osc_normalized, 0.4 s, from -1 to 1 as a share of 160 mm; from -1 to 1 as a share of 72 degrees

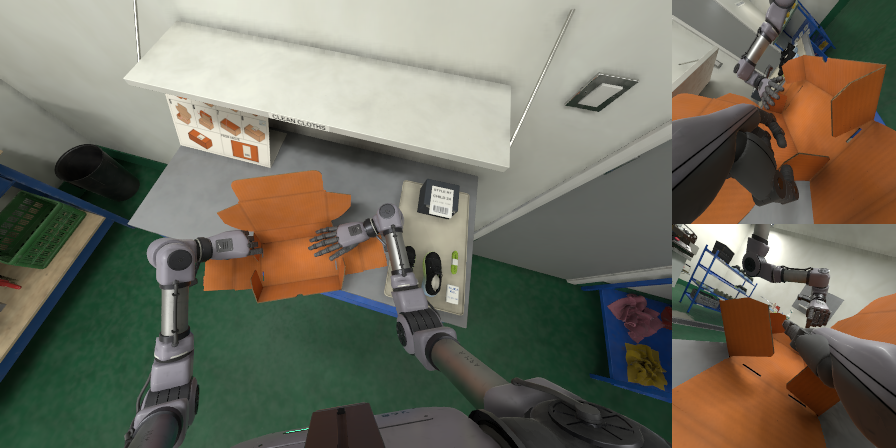R 412 -38 18, -13 49 -86, -8 86 50, 28, tips 56 104 74, 30 141 100, 5 153 102, -20 145 98, -44 122 85. L 438 237 94, 31 -13 -94, 4 99 -12, 13, tips 16 -26 108, 23 -65 108, 5 -43 73, -11 -40 65, -27 -37 59. Base. Head -8 69. Camera 216 -8 788, 36 -5 -93, -14 -99 0

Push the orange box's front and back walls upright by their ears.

[0.000, 0.000, 0.000, 0.000, 0.000, 0.000, 0.42, 0.000, 0.000, 0.000, 0.000, 0.000, 0.000, 0.000, 0.000, 0.000, 0.000, 0.000, 0.000, 0.000, 0.000, 0.000, 0.040, -0.018, -0.152, 0.005, 0.002, 0.000, 0.65, -0.002, 0.003, 0.000, -0.002, 0.003, 0.002, 0.000, 0.000, -0.005, 0.000, 0.000, -0.005, 0.000, 0.000, -0.005, 0.000, 0.000, 0.000, 0.000, 0.000]
